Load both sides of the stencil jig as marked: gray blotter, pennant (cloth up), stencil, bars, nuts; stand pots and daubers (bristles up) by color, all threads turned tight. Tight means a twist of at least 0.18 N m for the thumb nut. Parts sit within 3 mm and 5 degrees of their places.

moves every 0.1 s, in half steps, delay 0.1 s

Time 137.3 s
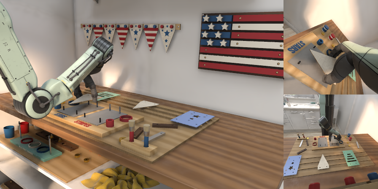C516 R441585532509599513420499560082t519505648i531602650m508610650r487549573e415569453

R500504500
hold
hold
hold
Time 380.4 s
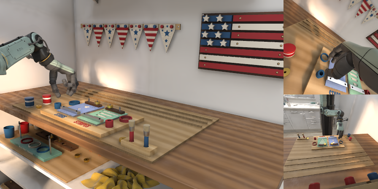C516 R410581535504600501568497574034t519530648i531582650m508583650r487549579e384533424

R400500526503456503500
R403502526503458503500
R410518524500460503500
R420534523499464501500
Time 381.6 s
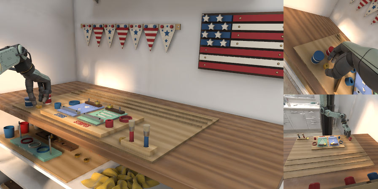C516 R382593542501600503532497595034t519530648i531582650m508583650r487549579e384533425

R500522500
R500518500t501501500i500499500m500498500
R499514501t501504500i500495500m500494500
hold
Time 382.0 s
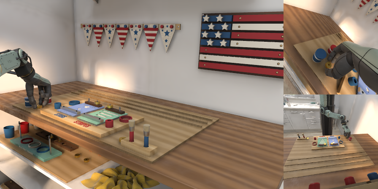C516 R382597543501600503532497595030t520531648i531581650m508580650r487549579e384533425

R499502499t500504500i500496500
Rt500501500i500499500m500499499
Rt500504499i499498499m500497498r500500499
Rt500501500i500497500m500496500r500500501
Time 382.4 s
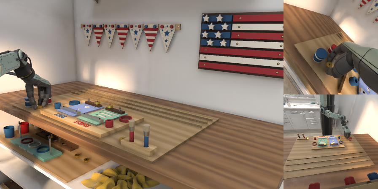C516 R382598542501600503532497595022t520535648i531577650m508576649r487549579e384533425

Rt500503501i500496501r500500501
Rt500498501m500502501
Ri500497500
Rt500505499i500498499m500497499r500500499
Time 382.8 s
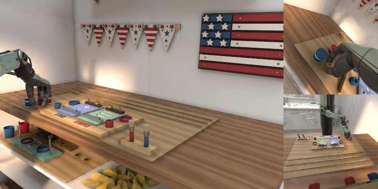C516 R382597542501600503532497595022t520534649i531574651m508576650r487549580e384533425

Rt500509498i499497498m500494498r500500496
Rt500506499i499498499m500496499
R500498500t500505499i499497499m500497499r500500496
R500494500t501506498i500496499m500496499r500500497
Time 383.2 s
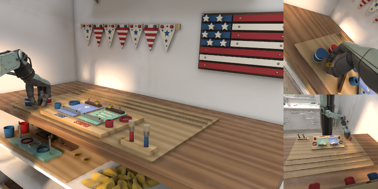C516 R382597542501600503532497595019t519536649i530573650m508574650r487549576e384533425

R500488500t501508498r500500497
R500482500r500500497
R500478500i499496499r500501497
R500478500r500501497
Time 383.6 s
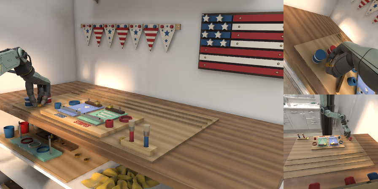C516 R382594542501600503532497595018t520536649i531573650m508573650r487549572e384533425

R500484500m499496498r500501497
hold
Rt501509498r500501498
R501500501m500496499r500502498
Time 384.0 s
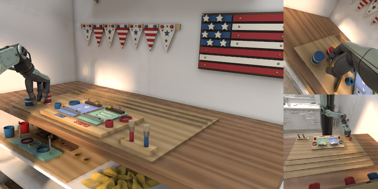C516 R382592542501600503532497595018t520536649i531573650m508573649r487550569e384533425

R504498501500496500500
R518486501500482500500i499495499
R534474499500470500500
R542468499500464500500t500510497m500495498
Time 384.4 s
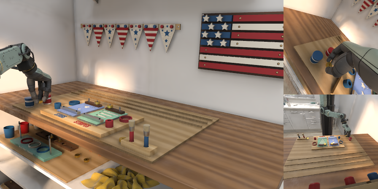C516 R386589543501600503520497598018t520536649i531573650m508573650r487552567e384533424

R542468499500462500500i499495498
R542468502501462501500
R544474501500460500500t501510498
R548482499500456500500
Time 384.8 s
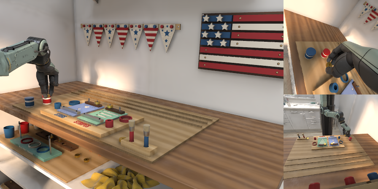C516 R395583543500600503491497600017t519536648i531572650m508573650r487552567e385533427

R550486501500454500500
R554492502499452499500
R557496502499448499500
R561498500500444500500
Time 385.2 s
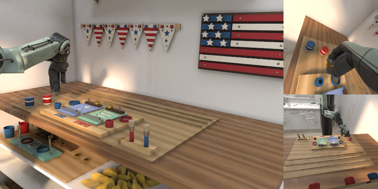C516 R407581543499600503455497589017t519536649i531573650m508573650r487552567e391532438

R564500500500442500500
R566500500499440499500
R568500502499440499500
R565500502499442499500
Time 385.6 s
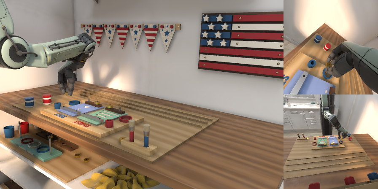C516 R421581543498600503421496561017t519536649i531573650m508573650r487552567e404526454

R564500500499442499500
R561502500499446499500
R557502502499450499500
R550502501499454499500
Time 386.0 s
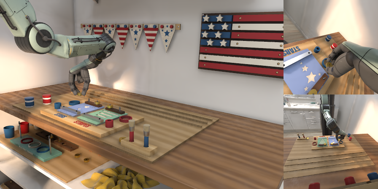C516 R434581543497600502403497524017t519536649i531573650m508573650r487552567e418515470

R545500502499458499500
R537502499499466499500
R520502500500482500500
R504506499
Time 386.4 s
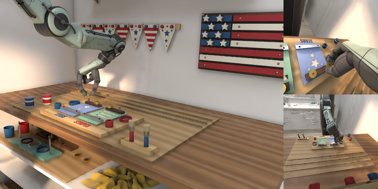C516 R442582543496600501400496499017t519536649i531573650m508573650r487552567e426503481

R499506499
R499504499500500497500
hold
hold
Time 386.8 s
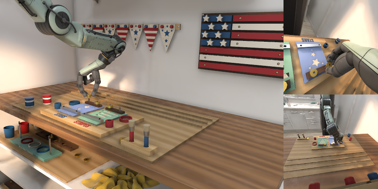C516 R442583543498600501400498499017t519536649i531573650m508573650r487552567e426504481

hold
R500502500
R497506500501502501500
R499506501
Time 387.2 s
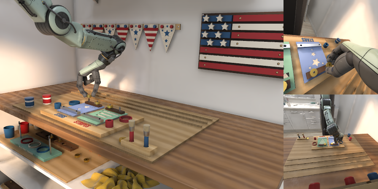C516 R442583543497600501400497500017t519536649i531573650m508573650r487552567e426504481

R500506500
R500508500
R500514500
R500514500
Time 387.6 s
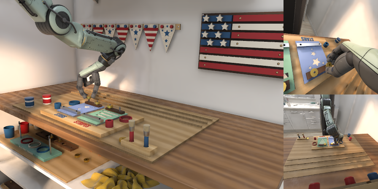C516 R442586543497600501400497500017t519536649i531572650m508573650r487552567e427503482

R500512500
R500508500
hold
hold
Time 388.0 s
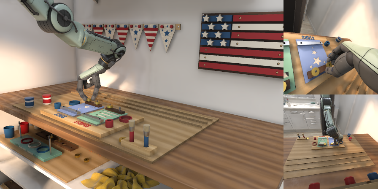C516 R442588543497600501400497500017t520536649i531573650m508572650r487552567e427502482

R500500500500526500500t501512497m500494498
R503500500499552501500t501515496i499494498m500493497
R503500500499562501500i499493498m500492497
R501500499497568500500
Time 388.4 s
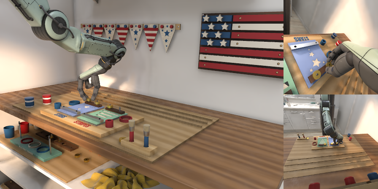C516 R442588543497600501405497531016t520537649i531573650m508572650r487552567e423511473

R500500500500572500500
R501502499501572499500
R500502497501576499500
R499502499500580500500
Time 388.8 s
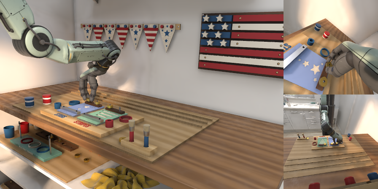C516 R442588543498600502435497576016t519537649i531573650m509572650r487552567e412523456

R499500499500578500500
R499500499501570499500
R499502499501566499500
R499502499501564499500
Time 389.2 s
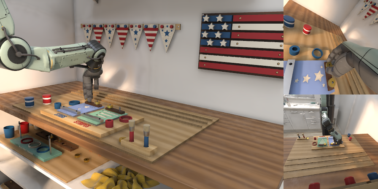C516 R442588543499600503485497599016t519537649i531572650m509572650r487552567e400530444

R499500499499558499500
R499500499499554499500
R499502499501552499500
R499500499501552499500
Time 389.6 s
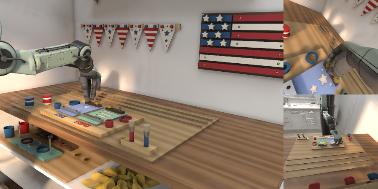C516 R442588543500600503527497596016t519537649i531572650m509572650r487552567e393532437

R497500500499552499500
R497502500497552500500t503514496m499491496
R497502500499552499500
R497502500499552499500
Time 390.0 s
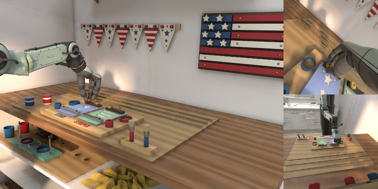C516 R442588543501600503562497578016t519537649i531572650m508572650r487552567e390532437

R499500501499552499500
R499500501499554499500
R499500501499558499500
R499500501497562500500
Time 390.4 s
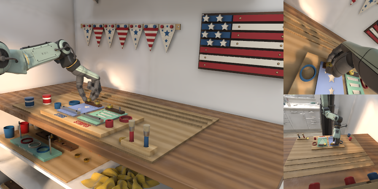C516 R442588543503600502589497546016t520537649i531573650m508572649r487552567e390531442

R499500501497566500500
R499500501497570500500
R497500503497576500500
R499500504497580500500
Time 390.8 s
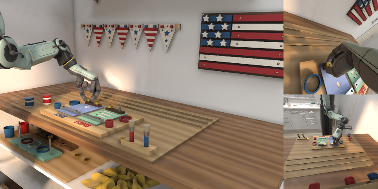C516 R442588543503600500600497494016t520537649i531573650m508572649r487552567e391527456

R499500504497582500500
R500500503497578500500
R500500503499574501500
R500500503499568501500
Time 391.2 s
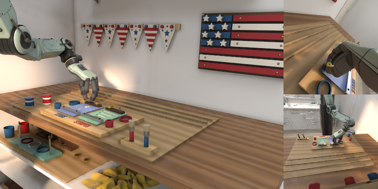C516 R442588543503600499580497440016t520537649i531572650m508572649r487552567e395517476

R500498503499560501500
R500500503499556501500
R500500503497550503500t501509498i499495499m500495498
R500498503497534503500t500502500i500499500m500499500
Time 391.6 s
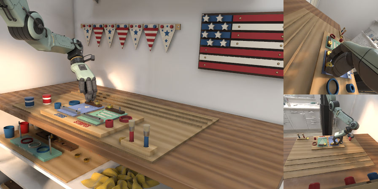C516 R442588543502600498547497412016t520537649i531573650m508572650r487552567e401505491

R500498503499518501500t500499500i500501500m500501500
hold
R500500500t501499500i500501500
Rt501499500m500500499
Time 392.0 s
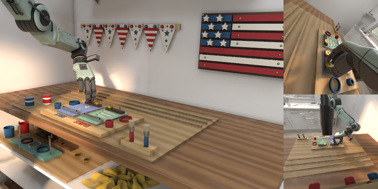C516 R442588544502600497540497409020t519535649i532575650m508575650r487552567e403501494

Rt501496500i500504500m500503500
Rt500495500i499507500m500506500r500498504
Rt500497500i499506499m500506500r500497507
Ri499502500m500503500r500498509
R500500500501488501500t500501500r500499507
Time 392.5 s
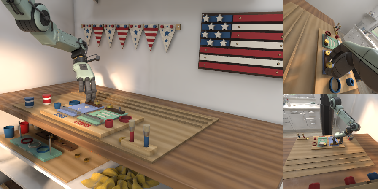C516 R442588544501600497540497409031t520531649i531581650m508581650r487549573e403501494

R500500500501466501500i500499500m500499500r500499505
R497500497500454500500
R497500497500450500500
R499500499501444499500r500500501
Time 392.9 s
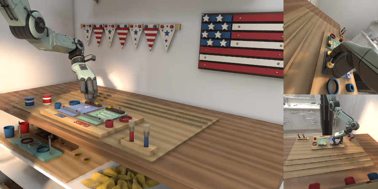C516 R442588544501600498562497422029t520532649i531580650m508580650r487548579e398512484

R499500499501434499500
R499502499501426499500
R500502497501422499500
R500500497501418499500
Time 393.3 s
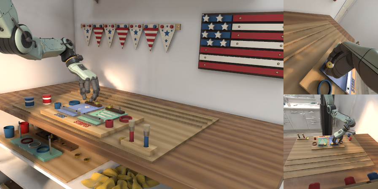C516 R441588544502600499593498463029t520532649i531580650m508580650r487548580e393524465

R500500497501418499500
R500502497503424500500
R500502500501428501500
R500500500503432500500
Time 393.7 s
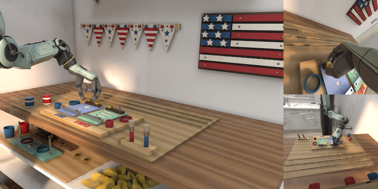C516 R441588543502600500597498522029t520532649i531580650m508580650r487548580e390530447

R500500500503438500500
R501502499503442500500
R503502500501444501500
R500502500501448501500
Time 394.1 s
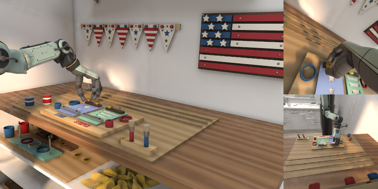C516 R441588543502600502577497564029t520532649i531580650m508580650r487548580e390532438

R501500501501450501500
R501502499501448501500
R501500499501448501500
R501500499500450500500
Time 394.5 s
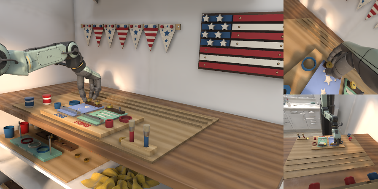C516 R442588543501600503546497589029t520532649i531580650m508580650r487548580e392532436

R503500500500448500500
R501500501501446501500
R501500501501446501500
R501502499500442500500
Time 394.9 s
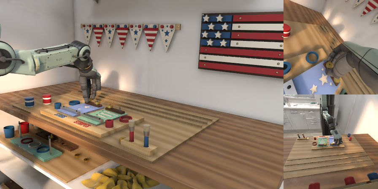C516 R442588543500600503507497600029t520532649i531580650m508580650r487548580e397531440

R501500499500438500500
R503498500500436500500
R503500500499430501500
R501500501499424501500
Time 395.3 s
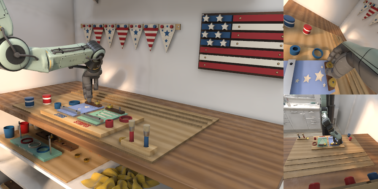C516 R442588543499600504461496592029t520532649i531580650m508580650r487548580e407527450

R501500501500424500500
R501500501500424500500
R500500500497426500500
R500498500497432500500t500503500i500497500m500497500
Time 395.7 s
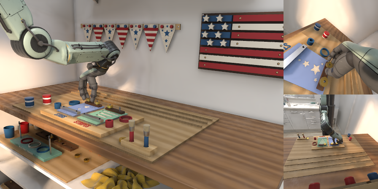C516 R442588543497600503417496555029t520532649i531580650m508580650r487548580e419517465

R500498500497442500500t500505500i500496500m500495500
R500500500497450500500t500505500i500496500
R500500500499454499500t500505500i500495500m500495500
R501500501500458500500t499500500i500495500m500499500
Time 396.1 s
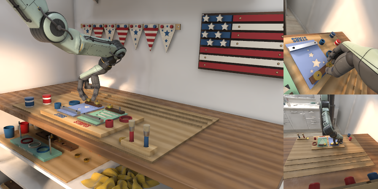C516 R442588543497600501401497516021t520536649i531576650m508575650r487548580e426505479

R500500500500474500500t499499500i500498500m500501500
R500500500499494499500t500507498m500497499r500500499
R500500500499518499500t501513496i499496498m500494498r500500497
R500500500500538500500t501510497i499497498m500495498r500500496
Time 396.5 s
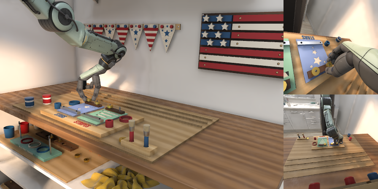C516 R442588544497600500400497502019t520537649i531574650m508575650r487548579e427502481

R499498499500546500500t501510497i499496498r500500496
R499498499500548500500t501511498i499495499r500500496
R499500499501554501500t502512497m500495498r500500497
R499498499501564501500t502514497i499494499m500494498r500501497
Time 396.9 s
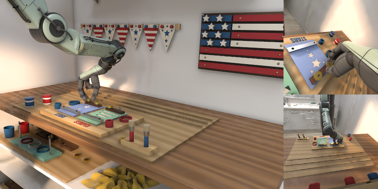C516 R442588543497600501407497537018t519537649i531574650m508574649r487548574e421514469

R499498499500572500500t503516496i499494498m500493498r500501497
R499500499500576500500r500501497
R497500500500578500500m500493497r500501497
R496500499501578499500i499493498
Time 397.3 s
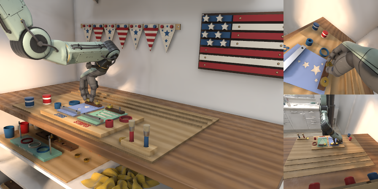C516 R442588543497600502440497580017t519538649i531574650m508574650r487549570e410525453

R496500499501572499500
R497500500500566500500r500502499
R497500500500564500500
R497500500501558499500
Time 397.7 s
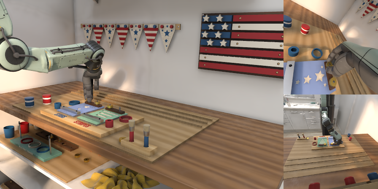C516 R442588543498600503489497599017t519538649i531573650m508574650r487551568e398530442

R497500500500554497500
R497500500499554499500
R499500501500552500500t505515496
R499500501501550499500
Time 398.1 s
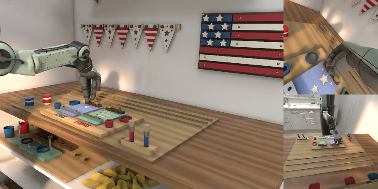C516 R442588543500600503531497595016t519538649i531574650m508574650r487552568e392532437

R496500501500550497500
R497500503499550499500
R497500503499550499500
R497500503499552499500
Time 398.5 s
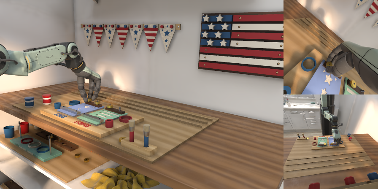C516 R442588543501600503564497577016t520538649i531574650m508574650r487552568e390532437

R499500501499554499500
R499500501499554499500
R499500504497558500500
R499500504497564500500
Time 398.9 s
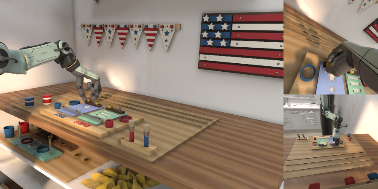C516 R441588543502600502590497544016t520539649i531574650m508574650r487552568e390531443

R499500504499568499500
R500500503497574500500
R501500504497580500500
R501500504497582500500
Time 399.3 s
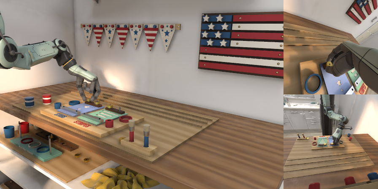C516 R441588543502600501600498492016t520539649i531574650m508574650r487552568e392526459

R501498504497582500500
R501498504496580501500
R503498503496572501500
R501498501497562500500
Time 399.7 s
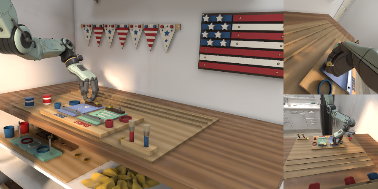C516 R441588544502600499577498436016t520539649i531574650m508574650r487552568e396515479

R501498501499558501500
R501498501499552501500t503510497i498495498m500495498
R503498500499536501500t501503499i499498499m500499499
R503498500499520501500t500499500i501500500m500501500
